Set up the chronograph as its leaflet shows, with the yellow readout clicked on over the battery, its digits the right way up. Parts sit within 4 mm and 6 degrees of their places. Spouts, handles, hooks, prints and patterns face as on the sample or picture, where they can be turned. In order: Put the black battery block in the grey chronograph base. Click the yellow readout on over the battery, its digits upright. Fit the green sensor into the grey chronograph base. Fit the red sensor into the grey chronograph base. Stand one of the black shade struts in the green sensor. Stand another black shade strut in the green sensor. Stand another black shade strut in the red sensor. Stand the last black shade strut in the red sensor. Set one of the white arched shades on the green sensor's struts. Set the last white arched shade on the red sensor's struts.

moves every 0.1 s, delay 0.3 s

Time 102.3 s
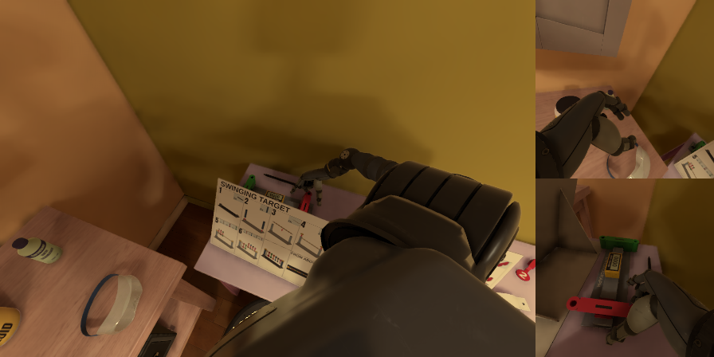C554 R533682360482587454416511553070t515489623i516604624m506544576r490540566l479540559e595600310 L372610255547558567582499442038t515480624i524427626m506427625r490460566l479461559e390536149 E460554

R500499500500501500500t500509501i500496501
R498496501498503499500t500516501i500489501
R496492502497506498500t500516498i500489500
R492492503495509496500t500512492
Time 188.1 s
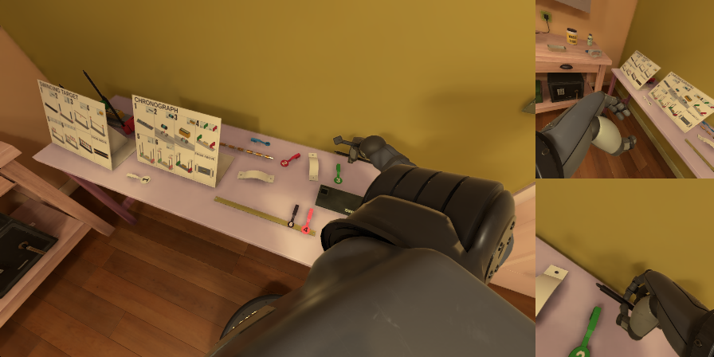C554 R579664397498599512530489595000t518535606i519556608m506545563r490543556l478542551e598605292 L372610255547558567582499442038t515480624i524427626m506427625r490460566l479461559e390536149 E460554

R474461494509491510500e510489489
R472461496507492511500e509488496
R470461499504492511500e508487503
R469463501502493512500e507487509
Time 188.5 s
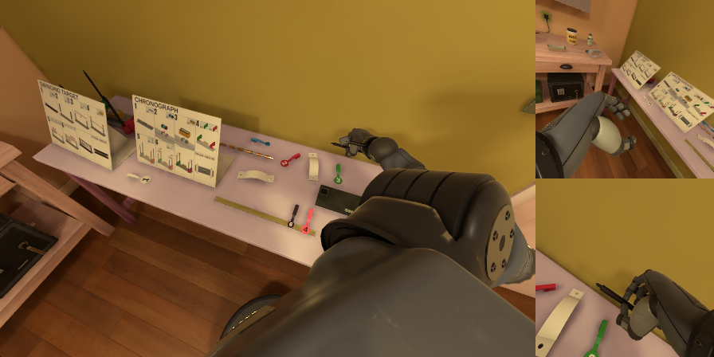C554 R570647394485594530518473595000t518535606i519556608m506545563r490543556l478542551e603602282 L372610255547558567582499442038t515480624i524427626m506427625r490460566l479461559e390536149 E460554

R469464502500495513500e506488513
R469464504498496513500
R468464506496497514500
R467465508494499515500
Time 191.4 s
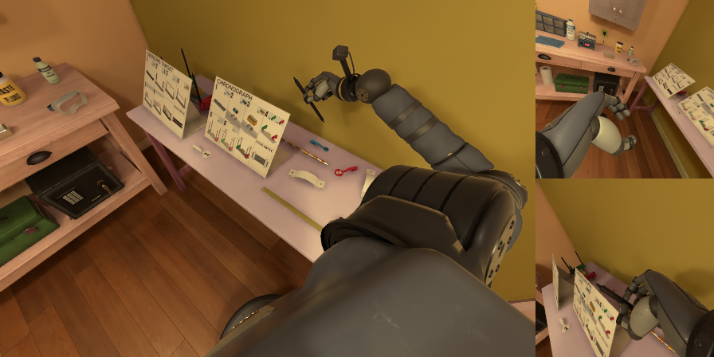C554 R524599401429568519521495598000t518535606i519556608m506545563r490543556l478542551e603590308 L372610254547558567582499443038t515480624i524427626m506427625r490460566l479461559e391536149 E460554

B529500500
B536500500
B542500500
B547500500
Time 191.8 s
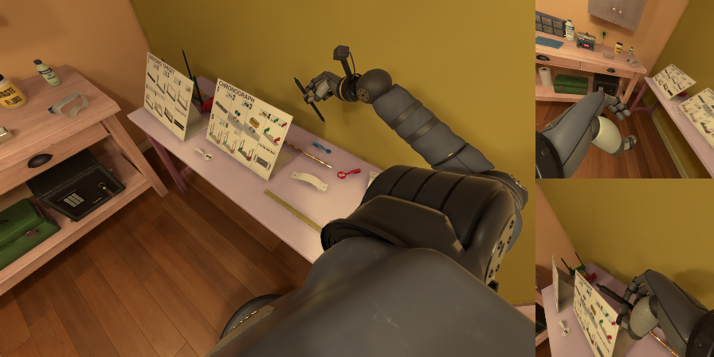C554 R524599401429568519521495598000t518535606i519556608m506545563r490543556l478542551e603590308 L372610255547558567582500443038t515480624i524427626m506427625r490460566l479461559e390536150 E460554

B552500501
Rt501503499i501495497 B557500501
B561500500
B565500500
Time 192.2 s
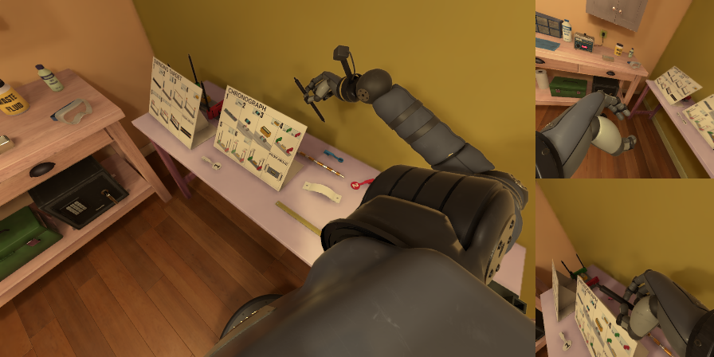C554 R525599401429568519521495598000t518535606i519556608m506545563r490543556l478542551e603590308 L372610255547558567582499443038t515480624i524427626m506427625r490460566l479461559e390536150 E460554

B567500500
B569500500
B570500500
B571500501
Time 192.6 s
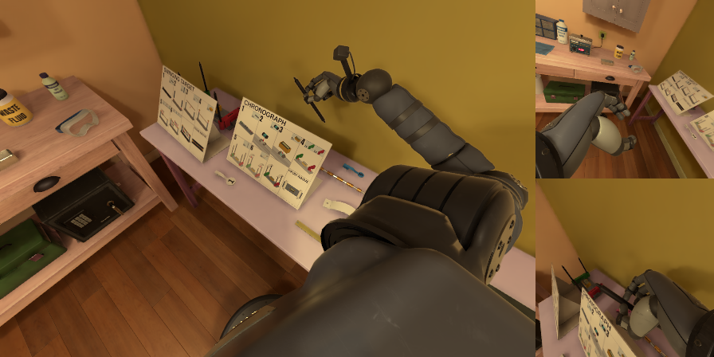C554 R525599401429568519521495598000t518535606i519555607m506545563r490543556l478542551e603590308 L372610255547558567582499443038t515480624i524427626m506427625r490460566l479461559e390536150 E460554

B571500501
B570500500
B568500500
B565500500
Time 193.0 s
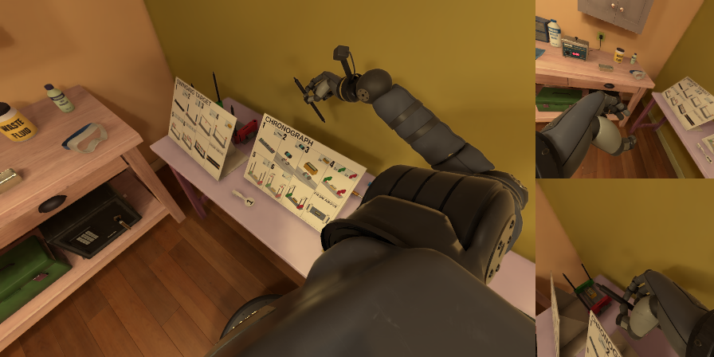C554 R525599401429568518521495598000t518535606i519555607m506545563r490543556l478542551e603590307 L372610255547558567582499443038t515480624i524427626m506427625r490460566l479461559e390536149 E460554

B562500500
B559500500
B555500500
B549500500
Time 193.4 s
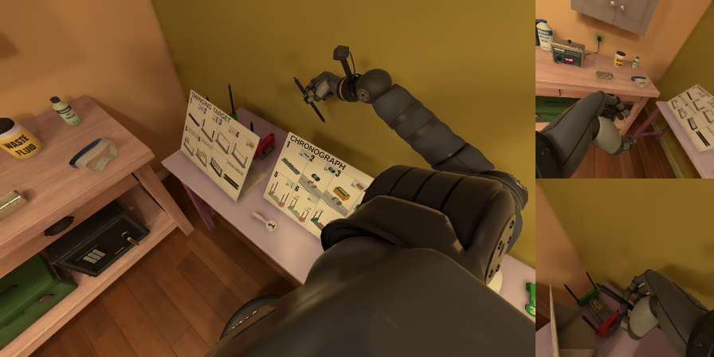C554 R525599401429568518521495598000t518535606i519555607m506545563r490543556l478542551e603590307 L372610255547558567582499442038t515480624i524427626m506427625r490460566l479461559e391536149 E460554

B544500500
B538500500
B532500500
B525500501
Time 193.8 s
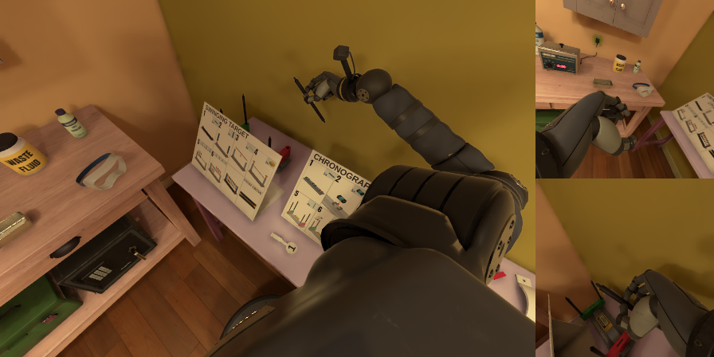C554 R525599401429568518521495598000t518535606i519555607m506545563r490543556l478542551e604590307 L372611254547558567582499442038t515480624i524427626m506427625r490460566l479461559e391536149 E460554

B519500501
B511500500
B504500500
hold
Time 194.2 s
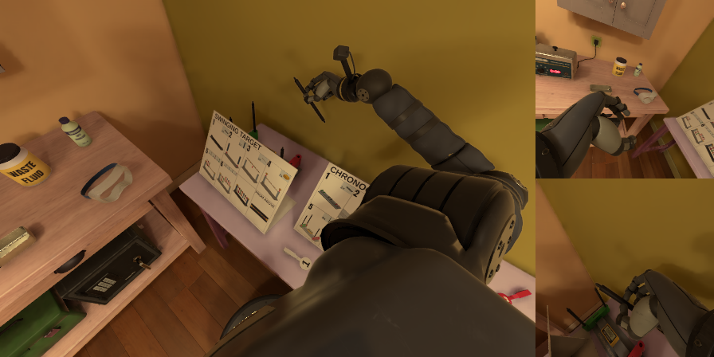C554 R525599401429568518521495598000t518535606i519555607m506545563r490543556l478542551e603590307 L372611255547558567582499442038t515480624i524427626m506427625r490460566l479461559e390536149 E460554

hold
hold
R500500501500501500500
hold
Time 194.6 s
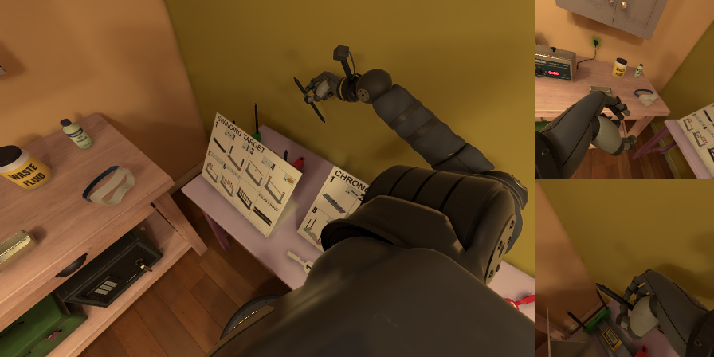C554 R525599401429568518521495598000t518535606i519555607m506545563r490543556l478542551e603590307 L372610255547558567582499442038t515480624i524427626m506427625r490460566l479461559e391536149 E460554

R500500500
hold
hold
hold
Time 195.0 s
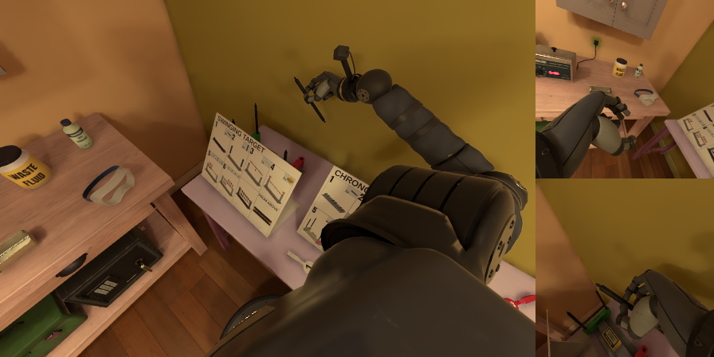C554 R525599401429568519522495597000t518535606i519555607m506545563r490543556l478542551e603591307 L372610255547558567582499443038t515480624i524427626m506427625r490460566l479461559e391536149 E460554

R493504505501499500500
R486508511502498499500
R478513517502497499500
R471517521502496500500
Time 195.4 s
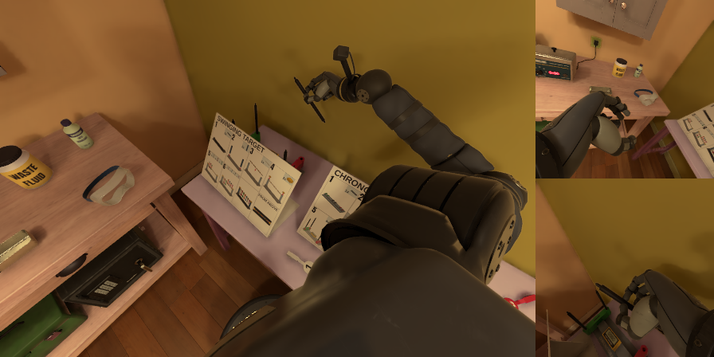C554 R525599401429568519522495597000t518535606i519555607m506545563r490543556l478542551e603591307 L372610255547558567582499442038t515480624i524427626m506427625r490460566l479461559e390536149 E460554

R467521523502495502500
R466524524502495504500
R468528522502496508500
R472531519501496512500
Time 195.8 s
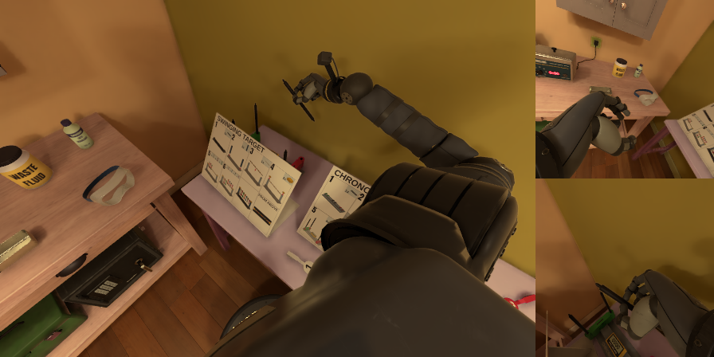C554 R515605408428568518517492598000t518535606i519555607m506545563r490543556l478542551e599588316 L372610255547558567582499443038t515480624i524427626m506427625r490460566l479461559e390536149 E460554

R483531510500497515500
R497527502500499517500
R510522494500500518500
R522516489500502518500e519455511
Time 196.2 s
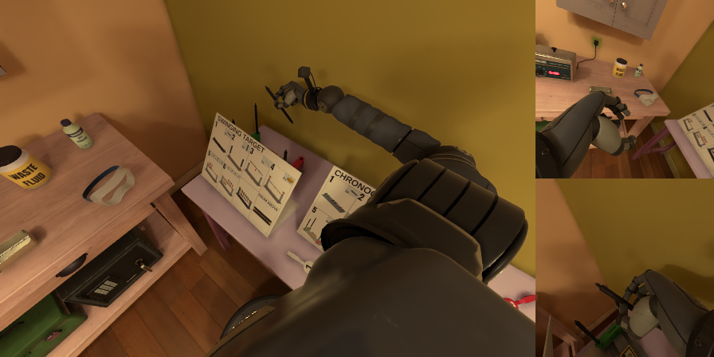C554 R501616417420559513511492599000t518535606i519555607m506545563r490543556l478542551e590592325 L372610255547558567582499443038t515480624i524427626m506427625r490460566l479461559e391536149 E460554

R532512484500503517500e517463504
R533510478500501517500
R536507474500501517500
R538506472500501517500
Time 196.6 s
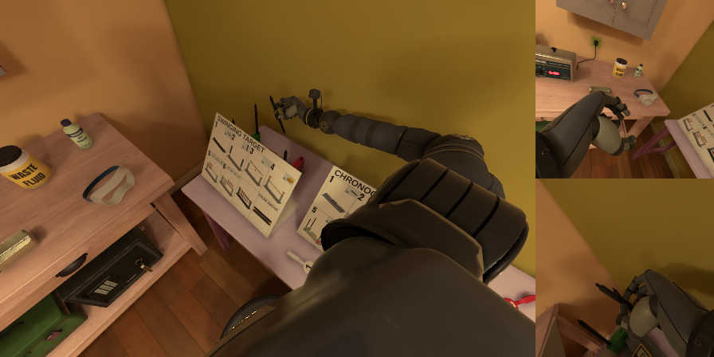C554 R504625416408536514513495599001t518535606i519555607m506545563r490543556l478542551e593583328 L372610255547558567582499442038t515480624i524427626m506427625r490460566l479461559e390536149 E460554

R535507474501501515500
R528510478501501511500
R518511486500501507500
R508511493500500504500
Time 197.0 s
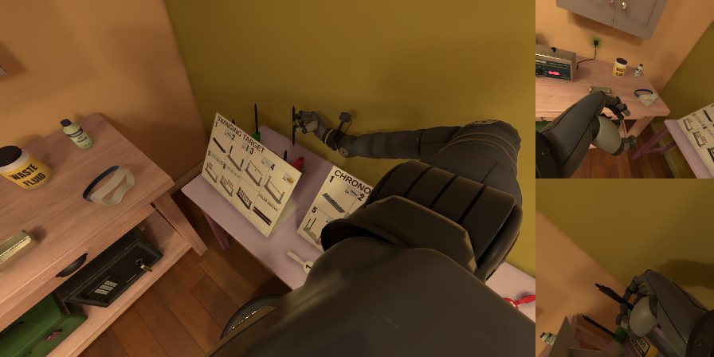C554 R520629405402512516516499599001t518535606i519555607m506545563r490543556l478542551e599575325 L372610255547558567582499442038t515480624i524427626m506427625r490460566l479461559e390536149 E460554

R502507497
R500503499
hold
R500501500
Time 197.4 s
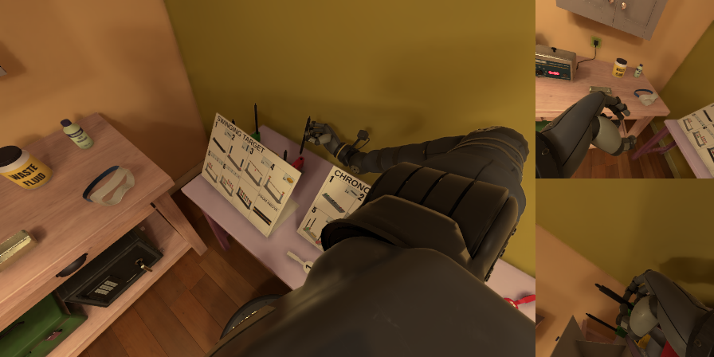C554 R529633398401500517517500599001t518535606i519555607m506545563r490543556l478542551e601577322 L372610255547558567582499442038t515480624i524427626m506427625r490460566l479461559e390536149 E460554

hold
hold
hold
R501502500499500499500
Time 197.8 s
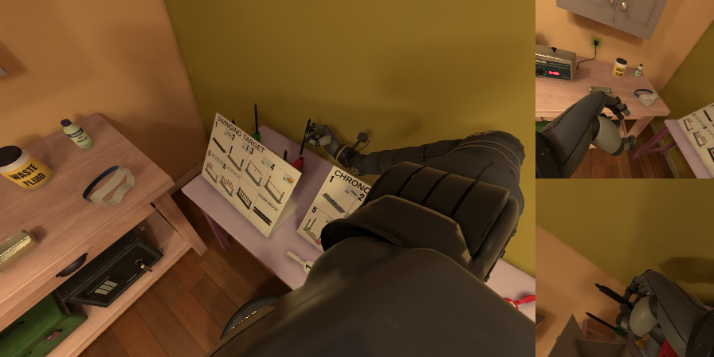C554 R529634398401500517517500599001t518535606i519555607m506545563r490543556l478542551e600579322 L372610255547558567582499442038t515480624i524427626m506427625r490460566l479461559e390536149 E460554

R502504499499500498500
R501507499499500498500
R500509500
R500508500499500499500
R500506500
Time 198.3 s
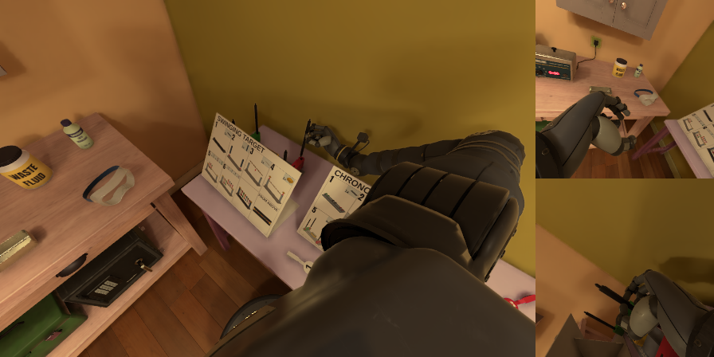C554 R529635398401502517517501599001t518535606i519555607m506545563r490543556l478542551e600578322 L372610255547558567582499442038t515480624i524427626m506427625r490460566l479461559e390536149 E460554

R500505500
R500505500
R500503500
R500502500
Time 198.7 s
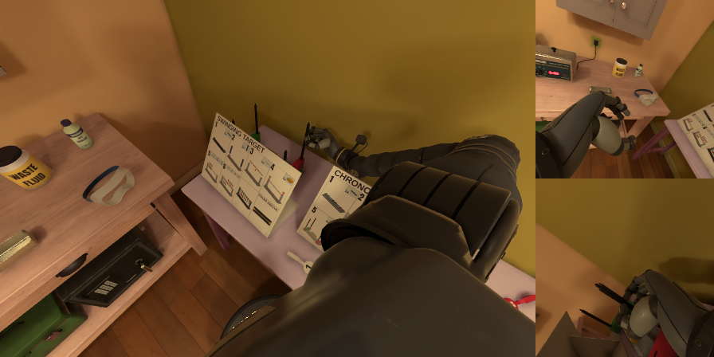C554 R529638398401503517517502599001t518535606i519555607m506545563r490543556l478542551e600581321 L372610255547558567582499442038t515480624i524427626m506427625r490460566l479461559e390536149 E460554

hold
hold
hold
R502502502499500501500t501509495i501491495m500500501r500499501l501500501
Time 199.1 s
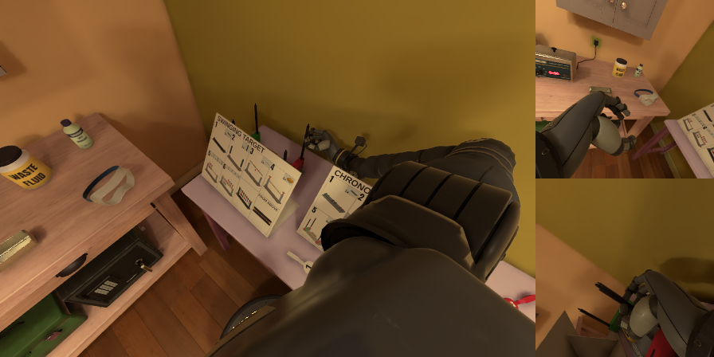C554 R529640398401503517517502599001t518535606i519555607m506545563r490543556l478542551e599582321 L372610255547558567582499442038t515480624i524427626m506427625r490460566l479461559e390536149 E460554

R503505504497500502500t502516491i503486491m500500502r500499502
R503507504496500503500t502520488i504482488m500500501r500500501
R503509504496500503500t502519489
R502514501t502518490i505481487m500500499r500500499l500500499
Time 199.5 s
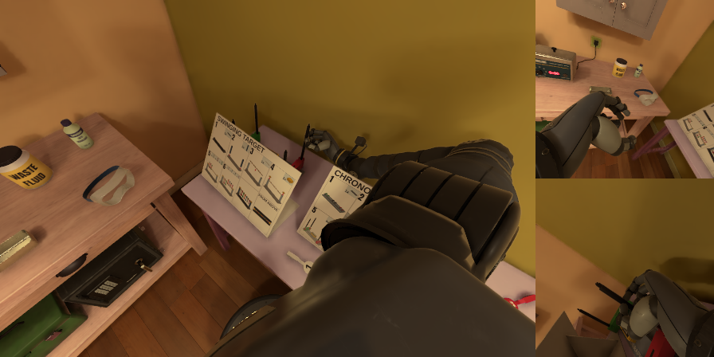C554 R530640398401502517517503599000t518535606i519555607m506545563r490543556l478542551e599583321 L372610255547558567582499442038t515480624i524427626m506427625r490460566l479461559e390536149 E460554

R501518499i504481487r500500499
R500518498
R500519497
R501520497
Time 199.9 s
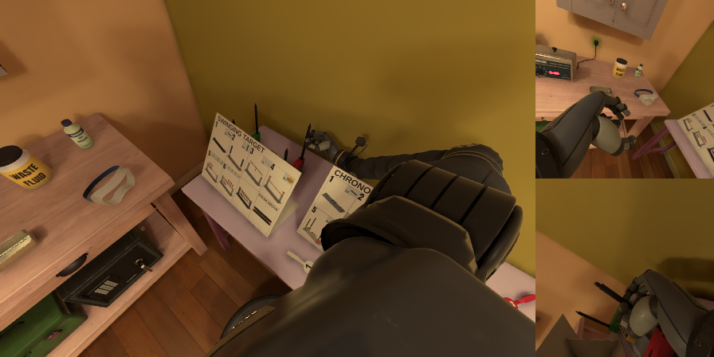C554 R530643400401499516516507598000t519537605i519555608m506545563r490543557l478542551e597586321 L372611255547558567582499442038t515480624i524427626m506427625r490460566l479461559e391536150 E460554

R500517497
R499510497500500498500
R499506497501500497500t500519488
R498505497501500497500
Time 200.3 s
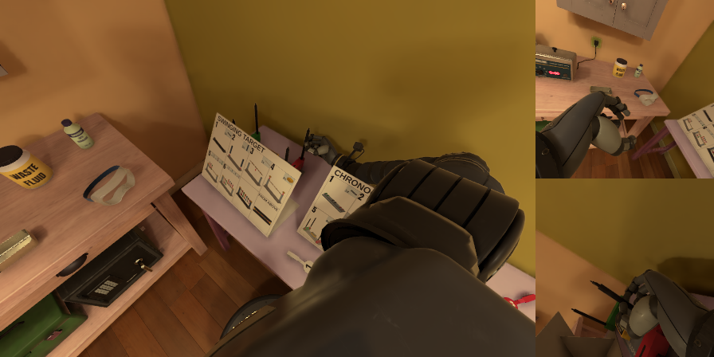C554 R530648400401499517517506598000t520536606i519554608m506545563r490543556l478542551e595591321 L372611255547557567582499442038t515480624i524427626m506427625r490460566l479461559e391536150 E460554

R498504496502500497500
R499504496
R499504497500500499500
hold
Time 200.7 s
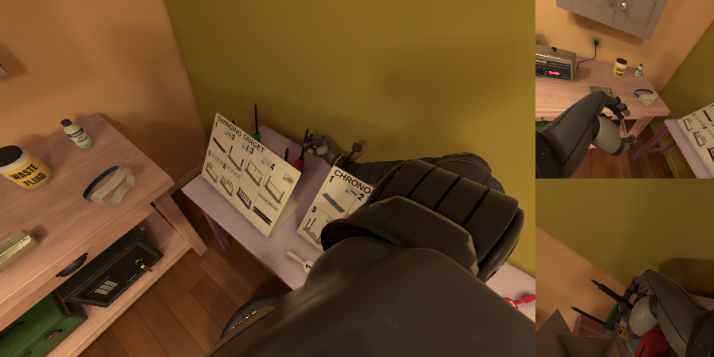C554 R529647399401502517517503599000t520537605i519555608m506545563r490543556l478542551e595591320 L372611255547558567582499443038t515480624i524427626m506427625r490460566l479461559e390536150 E460554

hold
hold
R501502500
R501500500499500500500t501515492i503486491
Rt500505497i501495497
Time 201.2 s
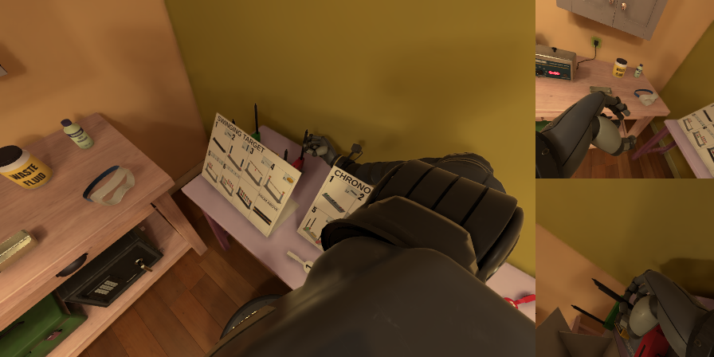C554 R529647398401503517517501599000t520537605i519555608m506545563r490543556l478542551e596591320 L372610255547558567582499442038t515480624i524427626m506427625r490460566l479461559e390536150 E460554

Rt500499500i500501500
Rt501498500i500502500
Rt501497500i500503500
Rt501496499i500503499
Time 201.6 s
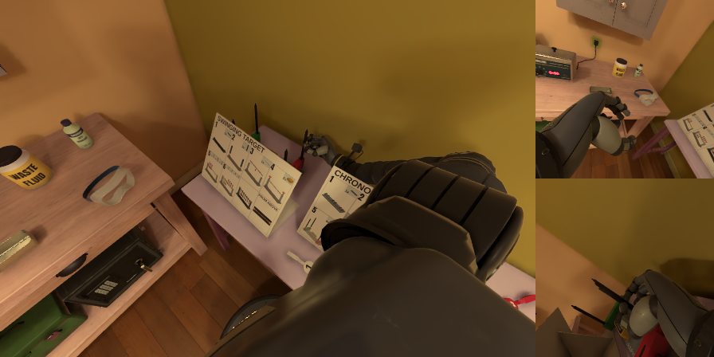C554 R529647398401503517517502599000t519535606i519556608m506545563r490543556l478542551e596590319 L372610255547558567582499442038t515480624i524427626m506427625r490460566l479461559e390536149 E460554

Rt498493500i499509499m500499505r500499502l500498504
Rm500498507r500498506l500499503
Rt498498501i499505500m500498508r500499504l501498506
Rm500500506
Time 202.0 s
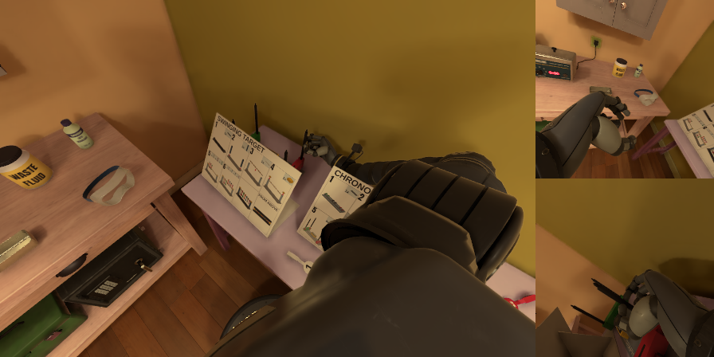C554 R529647398401503517517502599005t520532605i519559608m506545563r490543556l478542551e596590319 L372610255547558567582499442038t515480624i524427626m506427625r490460566l479461559e390536149 E460554

Rr500500502l500500503
Rm500501502l500500502
Rr500500502l500500502
Rm500500501r500500502
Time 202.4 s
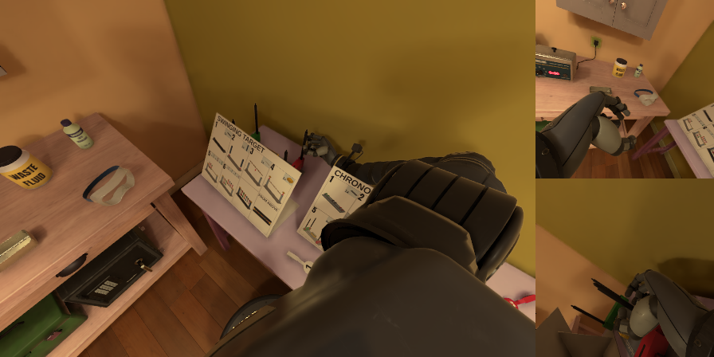C554 R529647398401503517517502599011t518528606i518566608m506543572r490541561l479539557e596590319 L372610255547558567582499443038t515480624i524427626m506427625r490460566l479461559e390536149 E460554

Rr500500502
Rr500500502
R501498500
R508492499r500499501
R514483498502499500500r500499501
R511470499507497500500
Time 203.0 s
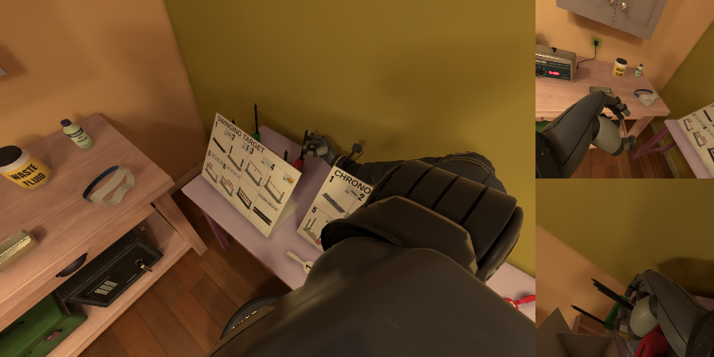C554 R529647398401503517517502599011t518528606i518566608m506543574r490541565l478539559e596590319 L372610255547558567582499442038t515480624i524427626m506427625r490460566l479461559e390536149 E460554

R503460501512495500500
R492461503515494500500
R482465504517494500500
R477469505518494499500
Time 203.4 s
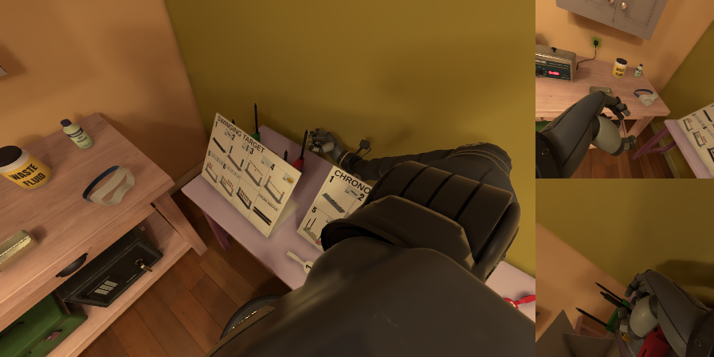C554 R533640398401502515515497599011t518528606i518566608m506543574r490540566l478539559e599583320 L372610255547558567582499442038t515480624i524427626m506427625r490460566l479461559e390536149 E460554

R474472505518494498500
R472475504518495497500
R471476503518496496500
R470476502518497495500
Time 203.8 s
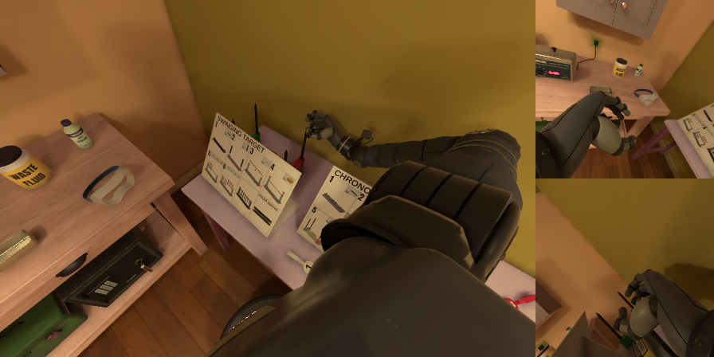C554 R527624399400501506506473596011t518528606i518566608m506543574r490540566l478539559e599579323 L372610255547558567582499442038t515480624i524427626m506427625r490460566l479461559e391536149 E460554

R469476502518497494500
R468477500517499492500
R467478499515501490500
R468479497512502487500
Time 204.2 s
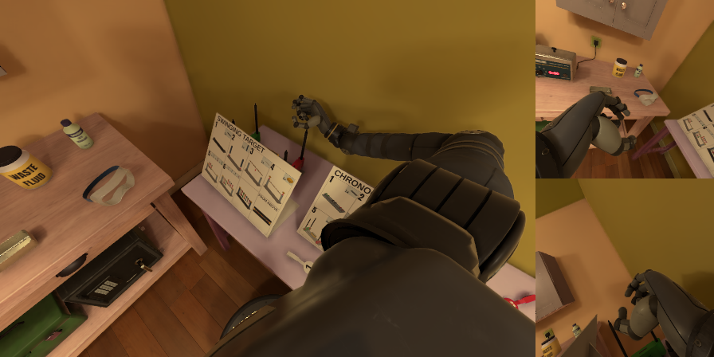C554 R514613400400506501497447585011t518528606i518566608m506543574r490540566l478539559e596582326 L372610255547558567582499443038t515480624i524427626m506427625r490460566l479461559e390536149 E460554

R471481495508504484500e505479505
R476483493504505483500e508474503
R481487491500506483500e508475501
R486491491496506483500e508477499
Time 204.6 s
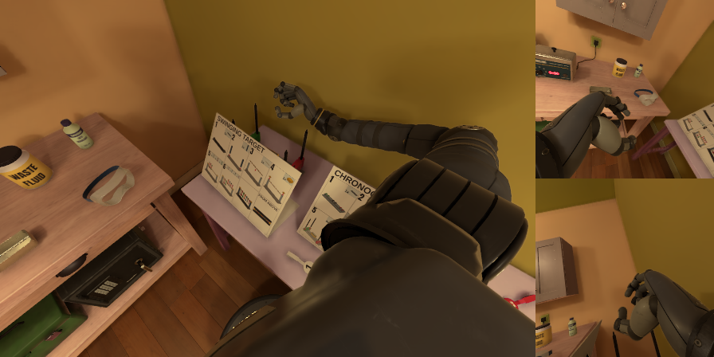C554 R499604400402521504488430571011t518528606i518566608m506543574r490540566l478539559e595580328 L372610255547558567582499443038t515480624i524427626m506427625r490460566l479461559e390536149 E460554

R489494491493505483500e508491494
R492496491492504484500
R496497491491503485500e499547480
R500498492490503485500e494539487
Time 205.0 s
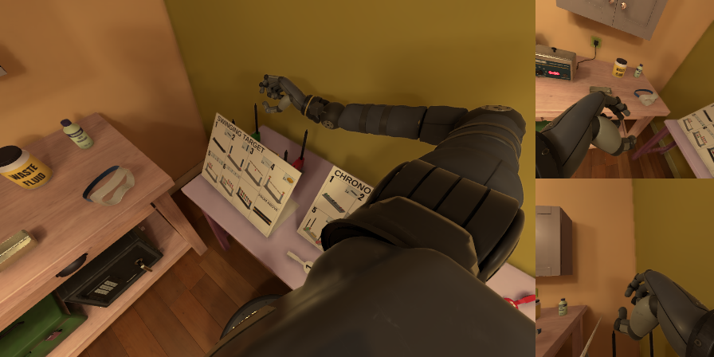C554 R491599397412545512476435572011t518528606i518566608m506543574r490540566l478539559e598569329 L372610255547558567582499442038t515480624i524427626m506427625r490460566l479461559e390536149 E460554

R501499494489504485500
R501500494488504485500
R502500493487503485500
R503501492487502486500
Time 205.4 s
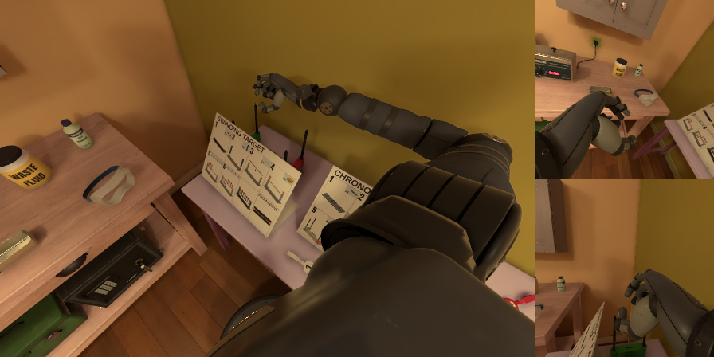C554 R489598393425566508466452581011t518528606i518566608m506543574r490540566l478539559e598582323 L372610255547558567582499442038t515480624i524427626m506427625r490460566l479461559e390536149 E460554

R504502493487502486500
R505502494488501488500
R506502495489501490500
R505502496491501492500
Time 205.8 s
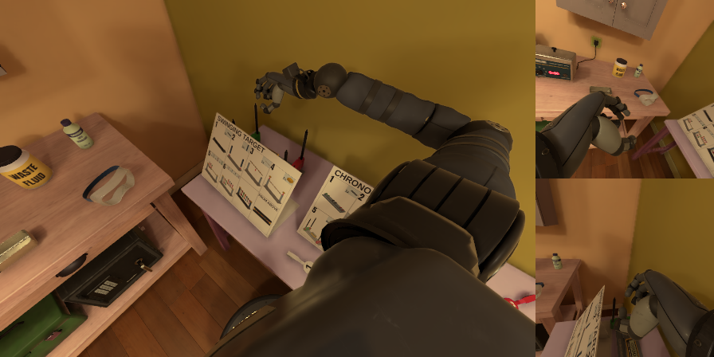C554 R491598389442581497462476590011t518528606i518566608m506543574r490540566l478539559e597575328 L372610255547558567582499443038t515480624i524427626m506427625r490460566l479461559e391536149 E460554

R504501497495501495500
R502500498498500498500
hold
R500500500
